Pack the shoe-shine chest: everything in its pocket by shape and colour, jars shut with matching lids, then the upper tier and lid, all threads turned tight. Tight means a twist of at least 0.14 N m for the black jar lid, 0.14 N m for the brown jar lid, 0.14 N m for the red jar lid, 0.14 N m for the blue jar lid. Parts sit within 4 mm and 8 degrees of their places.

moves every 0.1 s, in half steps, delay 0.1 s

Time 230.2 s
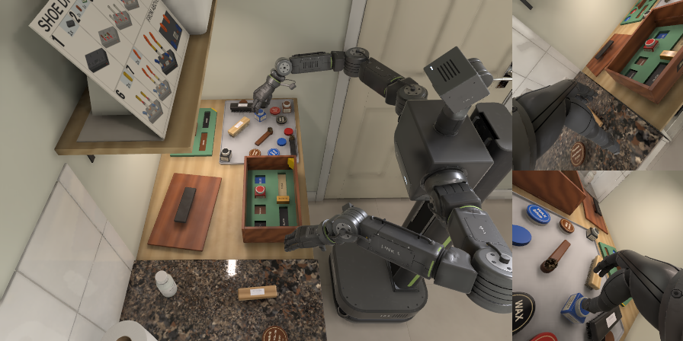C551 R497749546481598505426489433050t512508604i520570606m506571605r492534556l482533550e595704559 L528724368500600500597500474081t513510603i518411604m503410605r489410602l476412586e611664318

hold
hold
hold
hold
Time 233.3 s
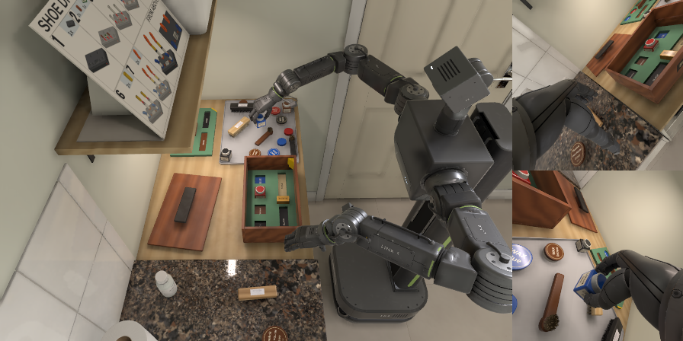C551 R496742517480597514410488458035t513516604i520564605m505564605r492533550l482533545e592700558 L528724368500600500597500474081t513510603i518411604m503410605r489410602l476412586e611664318

R501450335502536508500
R501450337500536508500
R502454340500534508500r500501499l500501499e396468395
R505462350502532508500e407446388
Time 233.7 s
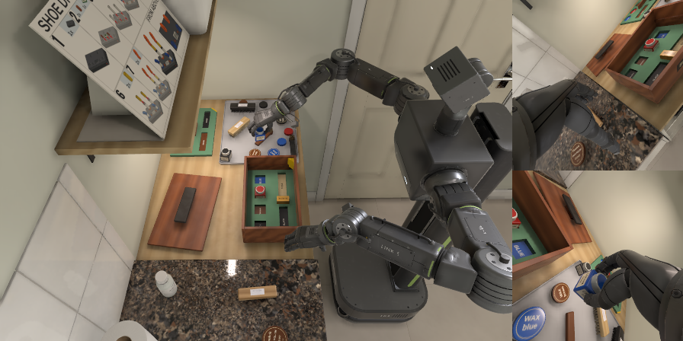C551 R496734489480596519404485477035t513516604i520564605m505564605r492533549l482533544e578698547 L528724368500600500597500474081t513510603i518411604m503410605r489410602l476412586e611664318

R505474377502526508500e425440393
R504492404502520506500e445446407
R502532421501518504500r499501499l500501499e458458416
R502572429501516504500e460468409
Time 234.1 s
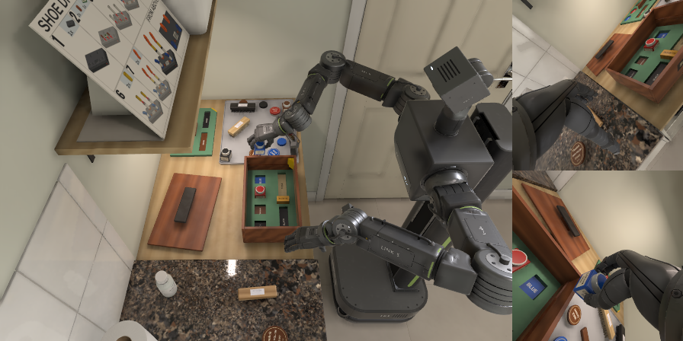C551 R496731469480595523402481491035t513516604i520564605m505564605r492534548l482534544e564689530 L528724367500600500597500474081t513510603i518411604m503410605r489410602l476412586e611664318

R501608442501514504500e464476408
R501624456e469486413
R502612477501506502500e477504434
R504586493e483520459
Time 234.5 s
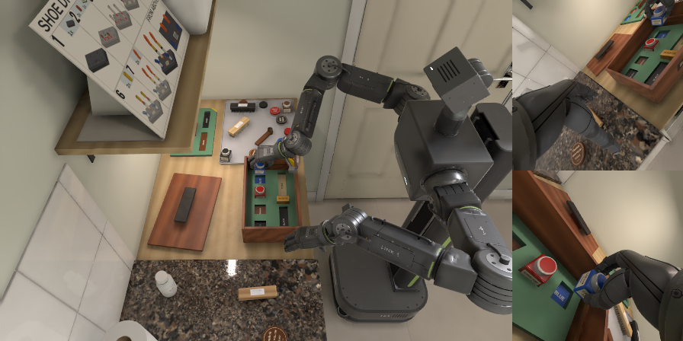C551 R496748459480595526402480498035t513516604i520564605m505564605r491535547l482535543e558684515 L528724367500600500597500474081t513510603i518411604m503410605r489410602l476412586e611664318

R504550501
hold
hold
hold
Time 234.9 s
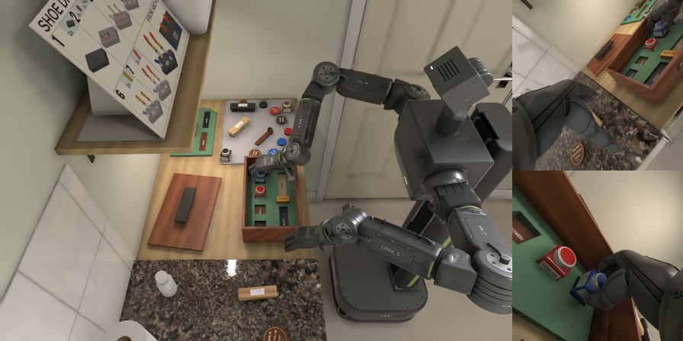C551 R496757459480594526402479499035t513516604i520564605m505564605r491535547l482535543e556687511 L528724368500600500597500474081t513510603i518411604m503410605r489410602l476412586e611664318

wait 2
R502498501
R503498503
R503498505
hold
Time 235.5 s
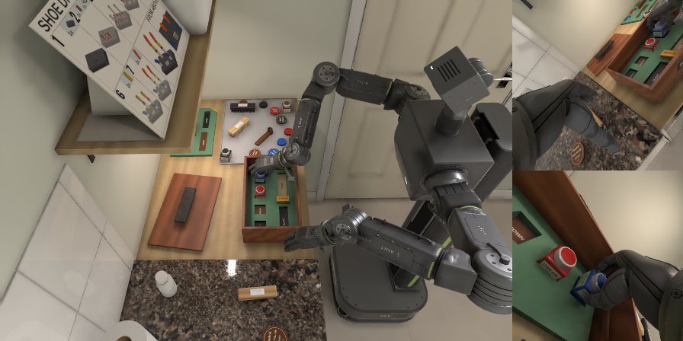C551 R496757459480594526402479499035t513516604i520564605m505564605r491535547l482535543e556687511 L528724367500600500597500474081t513510603i518411604m503410605r489410602l476412586e611664318

hold
Rt500521494m501490497r500501500
hold
hold
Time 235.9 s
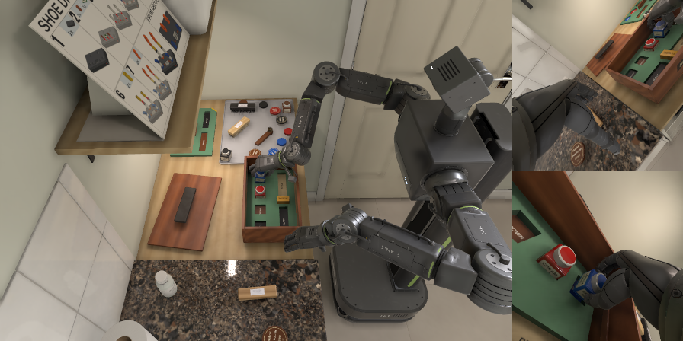C551 R496757459480594526402479499035t513516604i520564605m505564605r491535547l482535543e556687511 L528724367500600500597500474081t513510603i518411604m503410605r489410602l476412586e611664318

R501506502499498498500
R501512502501496496500
R504512499
R509506494t503522495
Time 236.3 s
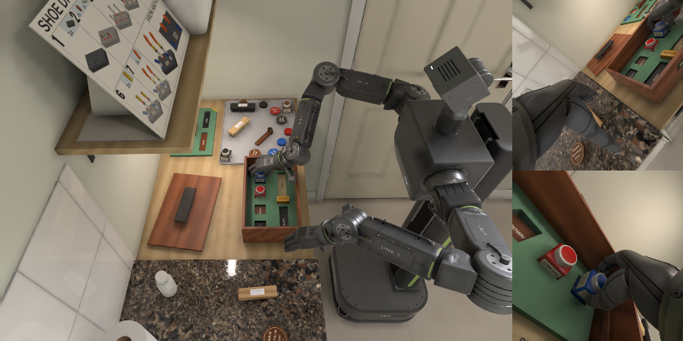C551 R496758459480595526402480499035t511516604i520563605m506564605r491536547l482535543e556687511 L528724367500600500597500474081t513510603i518411604m503410605r489410602l476412586e611664318

hold
hold
R503504503492498494500
R500508506486498487500
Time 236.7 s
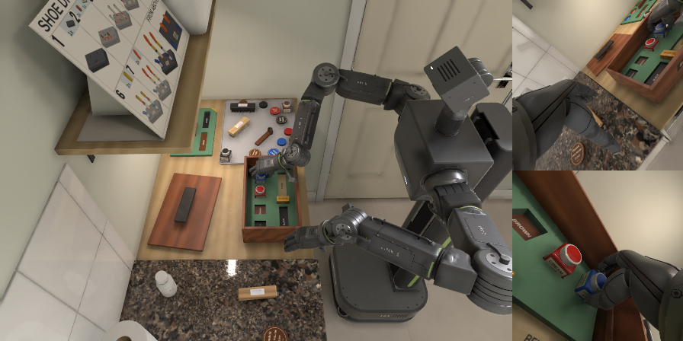C551 R496759458481595526402481498035t512516604i520564605m506564605r491536547l482535543e556688510 L528724367500600500597500474081t513510603i518411604m503410605r489410602l476412586e611664318

R496514509484500486500t502520495m499490498
R494516510486500487500
hold
hold
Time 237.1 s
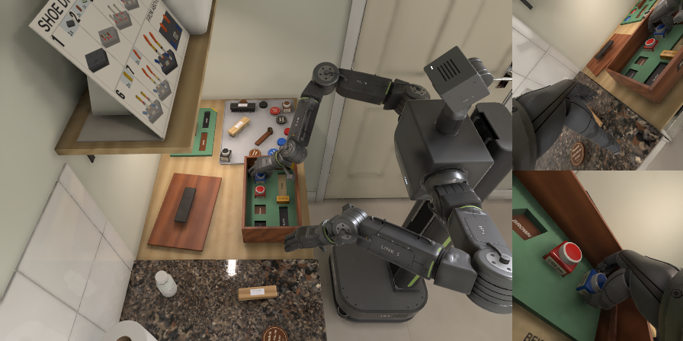C551 R496761459488597519401488498035t512516605i520564605m506564605r491536547l482535543e556689513 L528724368500600500597500474081t513510603i518411604m503410605r489410602l476412586e611664318

R501500502
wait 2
Rt501510498i500495499m500495499
R502498501t500501500i500500501m500499500
R502496501t500499500i500501500m500501500
R502492501t500499500i500502500m500502500
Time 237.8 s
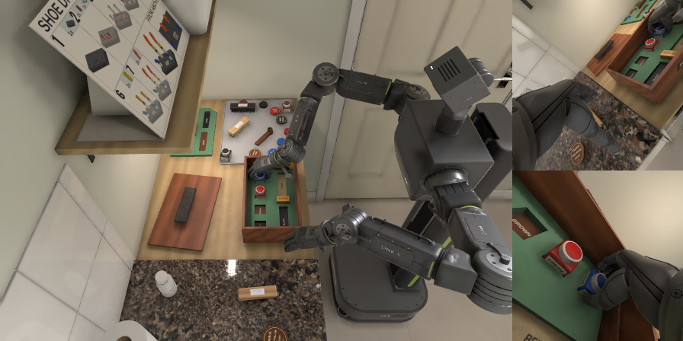C551 R496762459489598517401489498037t512515605i520565606m506565605r491536547l482535543e556690514 L528724367500600500597500474081t513510603i518411604m503410605r489410602l476412586e611664318

R502474501t500498500i500502500m500502500
R502450501t500498500i500503500m500503500e505472503
R502414501t500493500i500506500m500506500r500500501l500500502e510452506
R499388504t500494500i500504500m500504500r500498505l500499502e515440511
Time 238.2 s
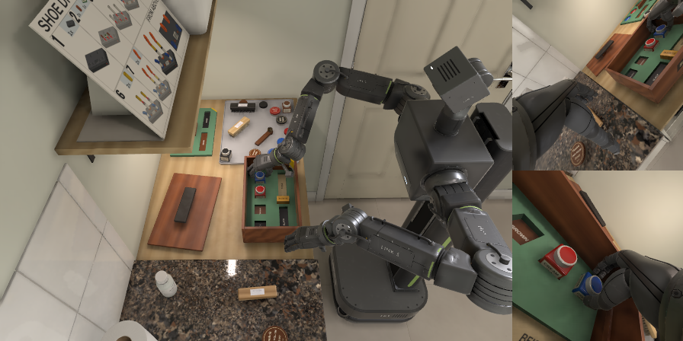C551 R496757459489598517401489498042t512513605i520568606m506568605r491536547l482535543e557688514 L528724367500600500597500474081t513510603i518411604m503410605r489410602l476412586e611664318

R489390515498502501500t500496500r500499504l500498505e518442514
R474408527496506501500l500499503
R448444553492512502500r500500502
R421472576488516503500l501500501
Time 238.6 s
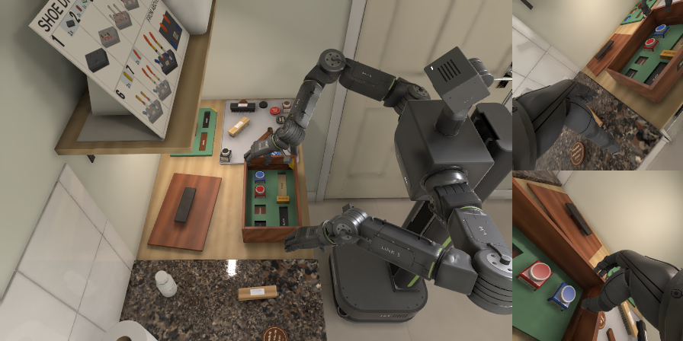C551 R493740461489598516401489500050t512508605i520571606m506571605r491535551l481533547e560679517 L529724367500600500597500474081t513510603i518411604m503410605r489410602l476412586e611664318

R401490596486520504500r500500502l501500501
R393498606485522504500l501500501
R390502609485522504500r500500502l500500501e491536496
R393512606485522504500l500500501e485540481
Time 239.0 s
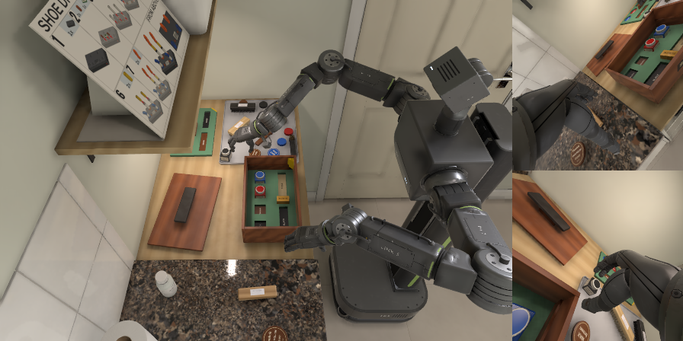C551 R477738476490599509401489513051t512508605i520571606m506571605r491535553l482533548e560682520 L528724367500600500597500474081t513510603i518411604m503410605r489410602l476412586e611664318

R410538590487518505500l500500501
R433564567491514504500l500500501
R461578541495510503500r500499501
R483572521
